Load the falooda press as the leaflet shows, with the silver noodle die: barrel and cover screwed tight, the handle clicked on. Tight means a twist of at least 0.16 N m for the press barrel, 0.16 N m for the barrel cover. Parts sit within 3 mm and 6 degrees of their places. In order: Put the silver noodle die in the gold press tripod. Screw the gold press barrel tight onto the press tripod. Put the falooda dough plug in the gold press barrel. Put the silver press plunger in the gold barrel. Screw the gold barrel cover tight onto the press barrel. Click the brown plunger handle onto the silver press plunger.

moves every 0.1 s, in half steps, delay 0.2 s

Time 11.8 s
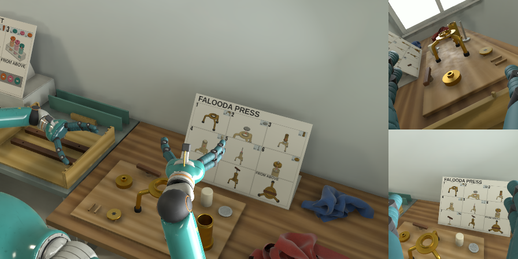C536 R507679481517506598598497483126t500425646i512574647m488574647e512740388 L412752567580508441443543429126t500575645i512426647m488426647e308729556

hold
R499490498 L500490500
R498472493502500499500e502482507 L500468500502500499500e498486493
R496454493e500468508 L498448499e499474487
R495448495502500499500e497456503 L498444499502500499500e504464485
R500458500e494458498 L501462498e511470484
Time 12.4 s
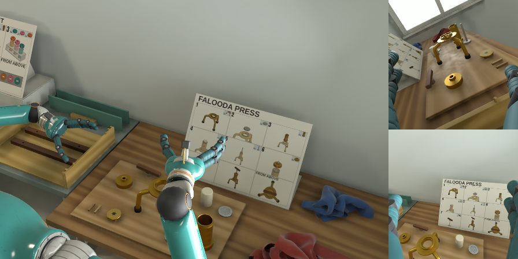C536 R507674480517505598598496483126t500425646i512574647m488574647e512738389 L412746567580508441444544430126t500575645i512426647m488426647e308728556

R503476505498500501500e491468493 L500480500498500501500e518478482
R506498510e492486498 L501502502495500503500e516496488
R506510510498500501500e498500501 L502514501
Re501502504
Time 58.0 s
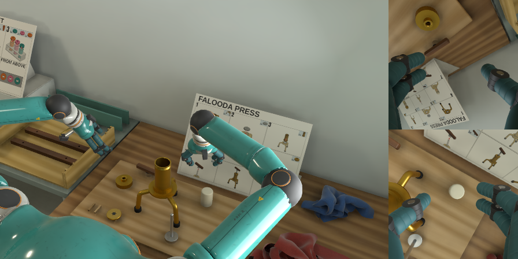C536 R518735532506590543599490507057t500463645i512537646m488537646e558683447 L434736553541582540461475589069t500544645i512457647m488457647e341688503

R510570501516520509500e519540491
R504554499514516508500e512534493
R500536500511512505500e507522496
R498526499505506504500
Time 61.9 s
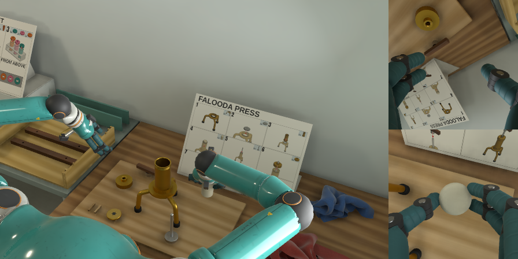C536 R522754531506582557600500491031t500477645i512525647m488526646e566694442 L434736554541582540461475589069t500544645i512457647m488457647e341688503

R474412468498486499500
R461418468500486500500
R452424470500486500500e490458491
R442430471500486500500e484458500
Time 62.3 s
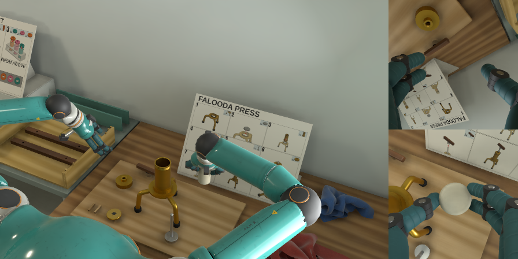C536 R517734525500582557600500501031t500477645i512525647m488526646e567684436 L434735553541582540461475589069t500544645i512457647m488457647e341688503

R432434475500488500500e476462510
R429444478500488500500e475468516
R433454481500486500500e475472516
R443474482498486499500
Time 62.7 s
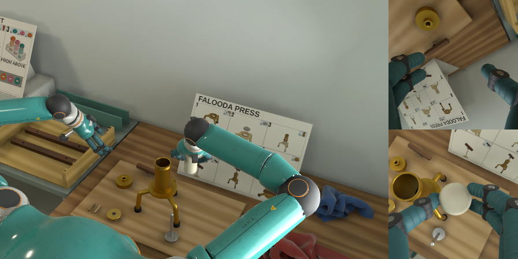C536 R505718519494582557599499511031t500477645i512525647m488526646e564676436 L434735553541582540461475589069t500544645i512457647m488457647e341688503

R454480487499490502500
R467496491499492502500
R477502493502492501500
R487508496
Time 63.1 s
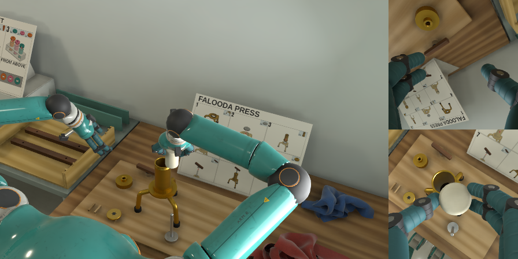C536 R492711515489582556598500520031t500477645i512525647m488526646e559671439 L434736554541582540461475589069t500544645i512457647m488457647e341688503

R496512499500498500500
hold
hold
hold
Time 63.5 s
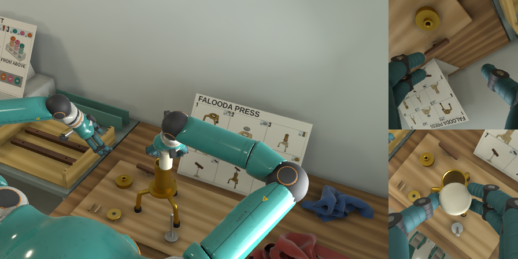C536 R488712514487582556597499524031t500477645i512525647m488526646e558672440 L434736554541582540461475589069t500544645i512457647m488457647e341688503

R498500506
R497502512
R493504523
R491504531
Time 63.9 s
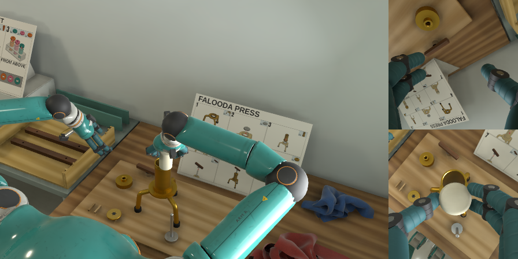C536 R488713515486582556597499524031t500477645i512525647m488526646e558672441 L434735553541582540461475589069t500544645i512457647m488457647e341688503

R488504534
R489504532
R493506523
R496510513
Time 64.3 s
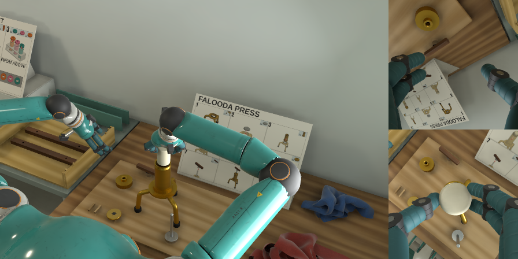C536 R486714522486582556597500524031t500477645i512525647m488526646e555673445 L434736554541582540461475589069t500544645i512457647m488457647e341688503

R498514506
R499518502
R500520500
R500522500
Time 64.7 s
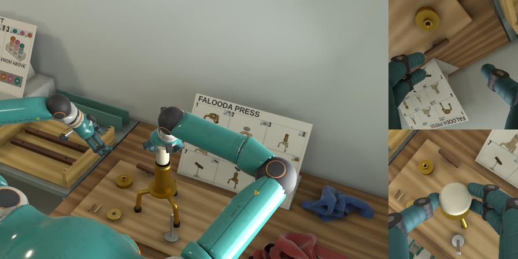C536 R485716524487582556597499524031t500477645i512525647m488526646e554675448 L434736554541582540461475589069t500544645i512457647m488457647e341688503

R500520500
R500516500e500500500
R500512500
R501506498
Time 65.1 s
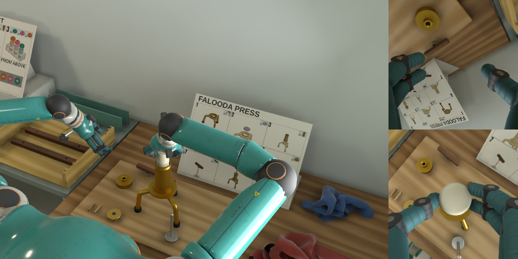C536 R485721524487582556597499524031t500477645i512525647m488526646e554677448 L434736554541582540461475589069t500544645i512457647m488457647e341688503

R501504498
hold
hold
Rt500505499i500495499m500496499
R500500500500502500500t500501500i500499500m500499500
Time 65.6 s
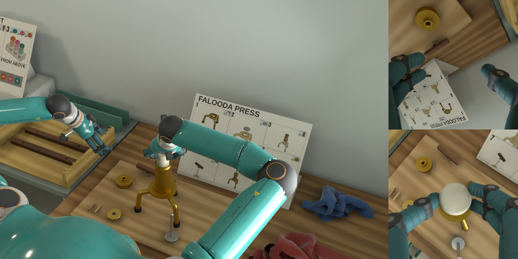C536 R485722524487582556597499524031t500477645i512525647m488526646e554677448 L434736554541582540461475589069t500544645i512457647m488457647e341688503

Rt500499500i500502500m500502500
Rt500498500i500503500m500503500
Rt500496500i500504500m500504500
Rt500491500i500507500m500507500
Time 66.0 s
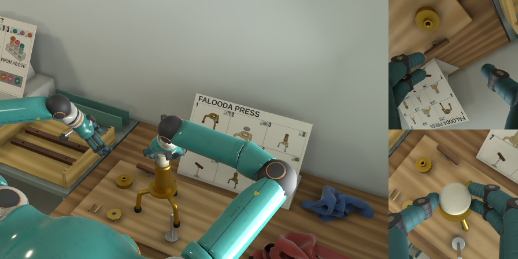C536 R485722524487582556597499523035t500475646i512526647m488527647e554677448 L434736554541582540461475589069t500544645i512457647m488457647e341688503

Ri500505500m500504500
R500498500500498500500
R499494498501496498500
R500492494499496496500i500501500
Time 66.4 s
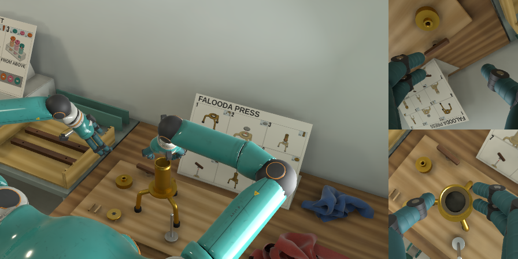C536 R485722524487582556597499523048t500467646i512532647m488533646e554677448 L434736554541582540461475589069t500544645i512457647m488457647e341688503

R502496486498494493500
R505502476498492491500t500504500i500495500m500496500
R508514463497488489500t500505500m500495500
R512526451496484484500t500505500i500495500m500495500
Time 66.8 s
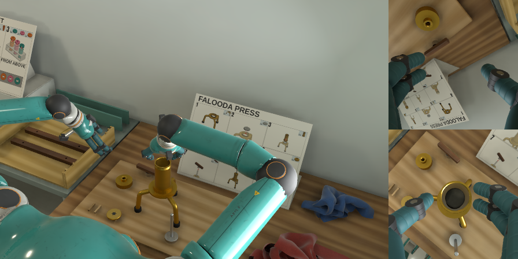C536 R485721522488583555596496528049t500466646i512533647m488533646e554676448 L434736554541582540461475589069t500544645i512457647m488457647e341688503

R517544438495482482500t500505500i500494500m500495500
R520556431495482482500t500505500i500495500m500495500
R519562433495482482500t500501500i500499500m500499500
R517558438495484482500t500507498i500495499m500495499e517506484
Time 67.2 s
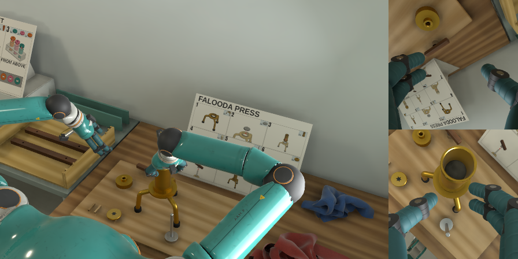C536 R488729510491585552591485539037t500472646i512526647m488527646e558676444 L434736554541582540461476589069t500544645i512457647m488457647e341688503

R515548448494486486500t500502500i500499500m500498500e512502487
R511536460496488491500t500506498i500495498m500496499
R508526473498494493500t500499501i500501500m500500501
R504514485497496495500
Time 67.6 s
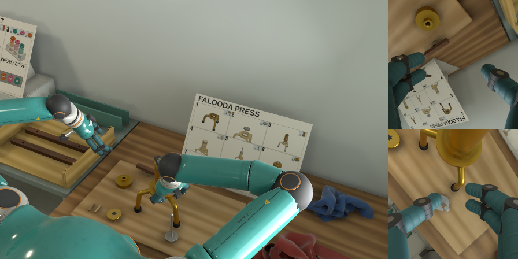C536 R492740498496588548583477550029t500477645i512523646m488523646e562678440 L434736554541582540461476589069t500544645i512457647m488457647e341688503

R502506494i500502501
hold
hold
hold
R498506499
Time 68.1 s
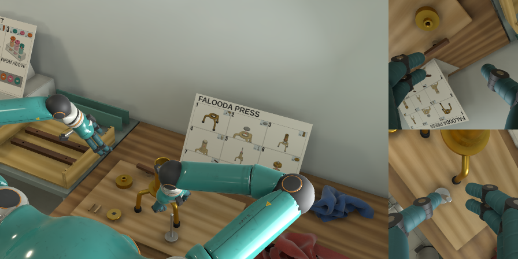C536 R493743495497588547581475553030t500476646i512523647m488523647e563679439 L434736554541582540461475589069t500544645i512457647m488457647e341688503

R498512501
R499522502
R500528500t500505500i500496500m500495500
R500534500i500495500
R500534500t500502500i500499500m500498500
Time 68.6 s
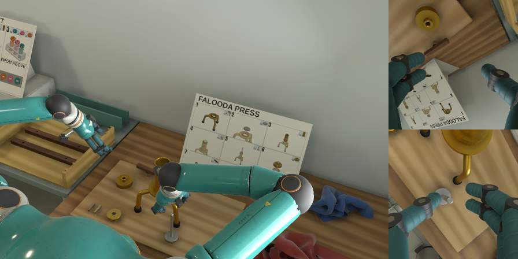C536 R493746495497588547581475552030t500476646i512523647m488523647e563681440 L434736554541582540461475589069t500544645i512457647m488457647e341688503

R498530499t500505498i500496499m500495498
R498524499t500502499i500499499m500498499
R500518500t500505499i500496499m500496499
R502510501t500503501i500496501m500497501
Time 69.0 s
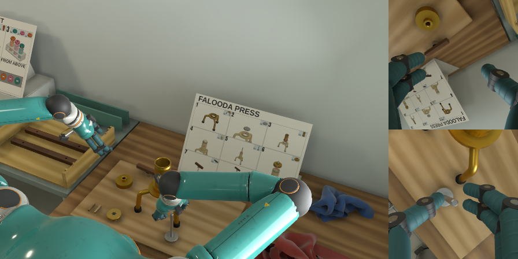C536 R493753495497588547581475553022t500481645i512520646m488519647e563685443 L434736554541582540461475589069t500544645i512457647m488457647e341688503

Ri500497501m500497501
R500502500t500503501i500496501m500496501
Rt500504500i500495500m500495500
Rt500505500i500495500m500494500
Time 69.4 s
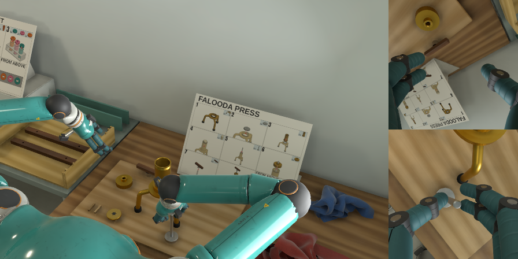C536 R493756495497588547581475553013t500485645i512516647m488515647e563687443 L434736554541582540461475589069t500544645i512457647m488457647e341688503

Rt500505500i500494500m500499500
Rt500505500i500494500
Rt500499500i500494500
Rt500501499i500499499m500495498
